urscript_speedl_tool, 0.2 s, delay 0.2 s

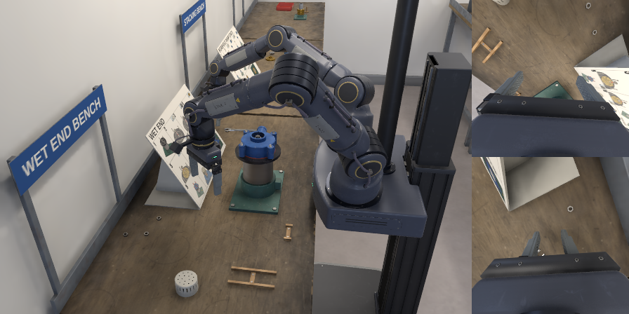R -123 830 1653, -17 94 -30, -86 1 51, 43. L -108 706 1033, 0 100 0, -59 0 81, 110. Base. Camera 888, -2 52 85, 100 3 0

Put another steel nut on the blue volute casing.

speedl(in_tool([0.092, 0.045, 0.063, -0.26, 0.12, 0.61]), a=5) # right
rq_move(156) # right
speedl(in_tool([0.000, 0.000, 0.000, 0.00, 0.00, 0.00]), a=5) # left
rq_move(0) # left
set_base([0.000, 0.000, 0.00])
